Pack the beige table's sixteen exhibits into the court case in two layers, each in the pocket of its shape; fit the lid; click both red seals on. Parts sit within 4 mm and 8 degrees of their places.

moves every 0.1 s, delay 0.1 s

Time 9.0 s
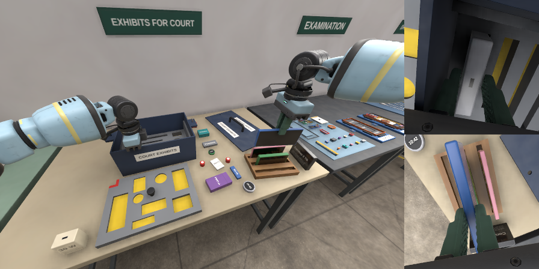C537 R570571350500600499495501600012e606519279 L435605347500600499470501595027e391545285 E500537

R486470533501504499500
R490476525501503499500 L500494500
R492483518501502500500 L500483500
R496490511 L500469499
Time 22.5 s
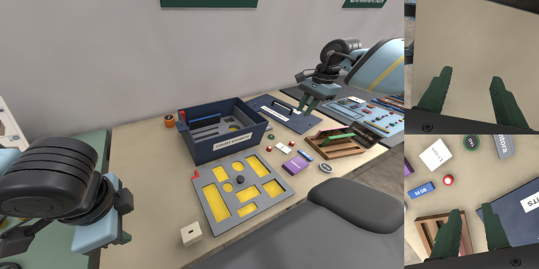C543 R608581365499600499477501597027e628535292 L456592270500600500461500592049e383533245 E477543

R561512493500503500500
R556510494
R548508495501502499500
R534506497
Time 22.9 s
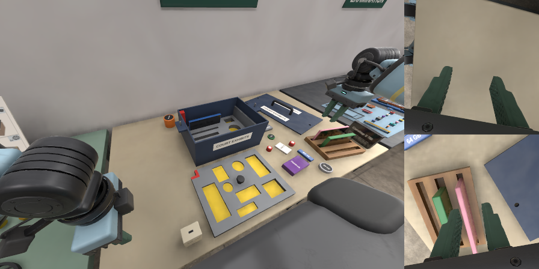C543 R635586361499600498480501598027e632540286 L456592270500600500461500592049e383533245 E477543

R521504498
R509502500
R502500500
hold
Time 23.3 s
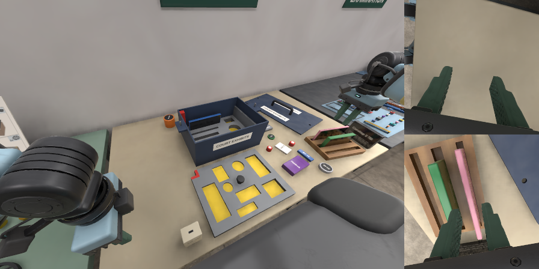C543 R645588360500600499481501598027e633541285 L456592270500600500461500592049e383533245 E477543

hold
R500511500
R500522499
R501526499
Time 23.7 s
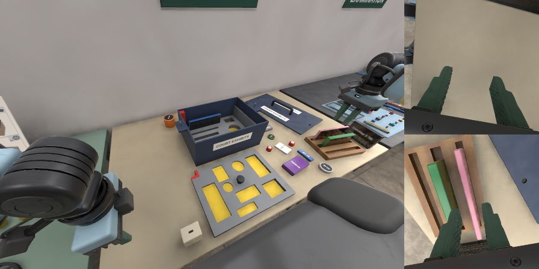C543 R645589360500600499481501598027e633541285 L456592270500600500461500592049e383533245 E477543

R500524500
R500518500
R500512500
R500506500
